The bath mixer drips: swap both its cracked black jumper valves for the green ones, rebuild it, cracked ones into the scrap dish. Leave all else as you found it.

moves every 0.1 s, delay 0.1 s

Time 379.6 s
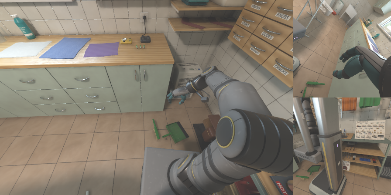C551 R537621338500600500402500520040t513513604i517565605m504566605e542550265

B504502512
hold
hold
hold
hold
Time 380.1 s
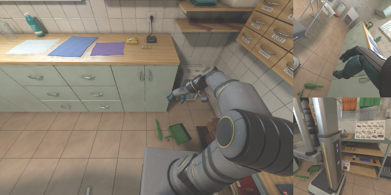C551 R537621338500600500402500520040t513513604i517565605m504566605e541550265

hold
R501501500
R501503500e500504500
R500507500e500508500
R500511501e500512500
R500515501e500515500
R501519501e500519500
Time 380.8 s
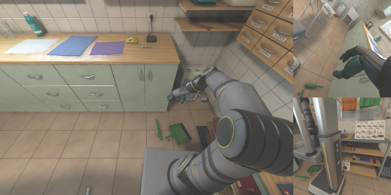C551 R537621338500600500402500520040t513513604i517565605m504566605e541550265

R501522500e500523500
R500526500e500525500
R500529500e501526501
R500531500e501526501
R501529500e501526501
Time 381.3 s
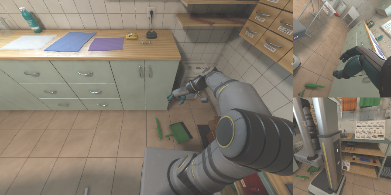C551 R537622338500600500402500520040t513513604i517565605m504566605e542550266

R501526500e500525500
R501524501e500525500
R500524501e500525500
R500525501e500525500
R500526500e500525500
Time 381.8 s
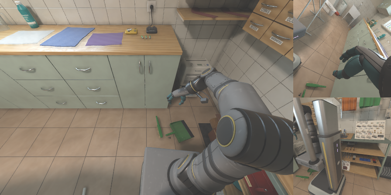C551 R537623338500600500402500520040t513513604i517565605m504566605e542550266

R500525500e500525500
R501525500e500525500
R501524500e500525500
R501523500e500525500
R500525500e500525500
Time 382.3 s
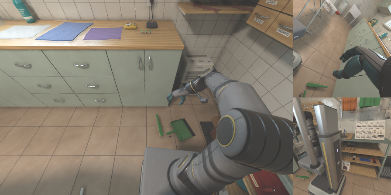C551 R537623338500600500402500520040t513513604i517565605m504566605e542550266

R500525501e500525500
R500525501e500525500
R500523501e500525500
R501525500e500525500
R501525500e500525500
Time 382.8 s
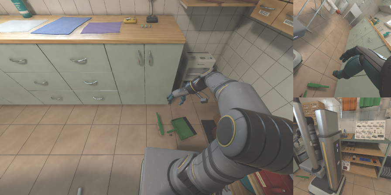C551 R537623338500600500402500520040t513513604i517565605m504566605e542550266

R501525500e500525500
R500524500e500525500
R500525500e500525500
R500525500e500525500
R500524500e500525500
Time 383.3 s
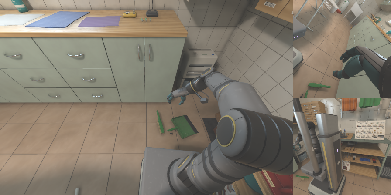C551 R537623338500600500402500520040t513513604i517565605m504566605e542550266

R500524500e500525500
R500524501e500525500
R501525501e500525500
R501525500e500525500
R501525500e500525500
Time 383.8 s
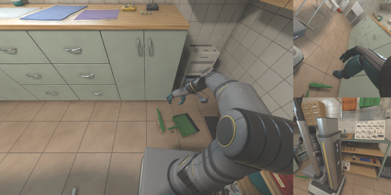C551 R537623338500600500402500520040t513513604i517565605m504566605e542550266

R500524500e500525500
R500525500e500525500
R500525500e500525500
R500525500e500525500
R500524501e500525500
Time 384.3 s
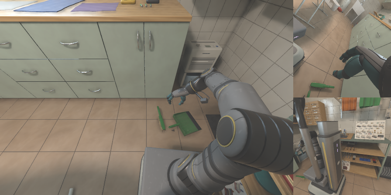C551 R537623338500600500402500520040t513513604i517565605m504566605e542550266

R500525501e500525500
R501525500e500525500
R501525500e500525500
R501522500e499525499
R500519500e498525499
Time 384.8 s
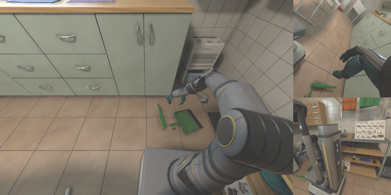C551 R537623338500600500402500520040t513513604i517565605m504566605e542550266

R500515500e498521498
R500512500e499515499
R500508501e500509500
hold
hold
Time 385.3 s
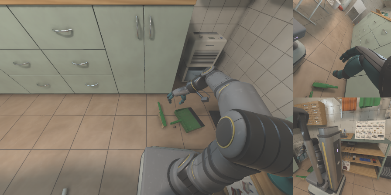C551 R537621338500600500402500520040t513513604i517565605m504566605e541550265

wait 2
Rt500497501i500504501m500496499
Rt500490501i499511501m500483490
Rt500483500i497518499m501473473
Rt500481498i496518497m501478465
Rt500485498i496513497m501488472
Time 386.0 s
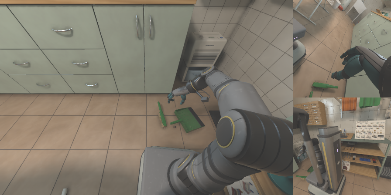C551 R537621338500600500402500520045t512504605i516576606m504548593e541550265

Ri498506499m501499486
Rm501499493
Rm500500496
R501501500t500507501i500497501
R502506501501500500500t500512501i500493501
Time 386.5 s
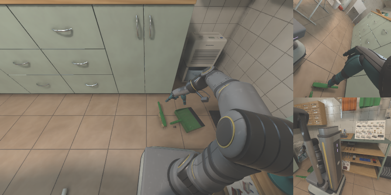C551 R537621338500600500402500520061t512489603i513588604m505537564e541550265

R503513501502500499500t500513501i500488501
R505525503503499499500t500513500i500489500
R508536504504499498500t500512500
R511548505506498498500t500512500i500493499
R512556506507498497500t500506500i500490500
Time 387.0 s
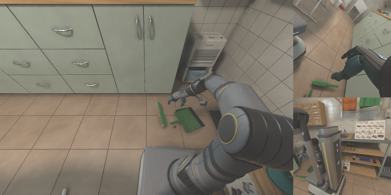C551 R538629339501600503402500519035t512507604i513573606m505537563e544550268

R513560506508498497500t500503500i500496500
R513561507509498496500t500502500i500495500
R514562507509498496500
R514562506509498496500t500501500i500498500
R514562506508499496500t500502500i500497500
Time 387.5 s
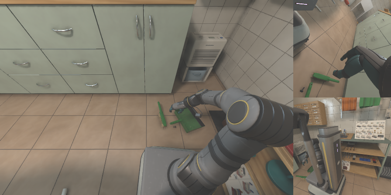C551 R544656343505599515401503516024t512514605i513565606m505537563e557555278

R514562506508499496500t500501500i500499500
R513562507508498496500
R514562507509498496500
R514562507509498496500e552557510
R514562507509498496500e553565502
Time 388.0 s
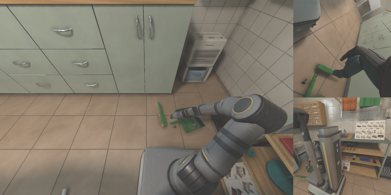C551 R550684346510596527401506514022t513515605i513563606m505537562e575571290

R513561507509498497500e548569495
R513561508509499497500e538572493
R513562508509499497500e528573492
R514562507509499496500e520571489
R514561507508498496500
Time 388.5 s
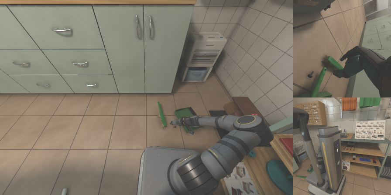C551 R556712349513591540401509512022t513515605i513563606m505537562e595602289

R513559506508498496500e506570484
R512553506507498497500e501564481
R510545504506499498500
R508533503504500498500
R505523502503500498500
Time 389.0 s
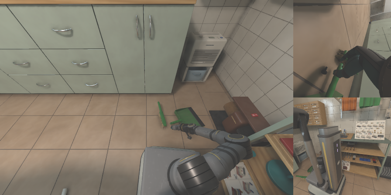C551 R562737353516585551401513510022t513515605i513563606m505537562e597631283

R503512502
hold
hold
hold
hold
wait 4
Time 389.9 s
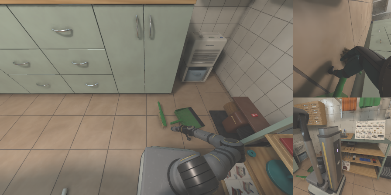C551 R563743353517583553402514510022t513515605i513563606m505537562e595638281

R500500499
hold
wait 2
R500503503501501501500
R501506506502502502500
R502510510503502503500
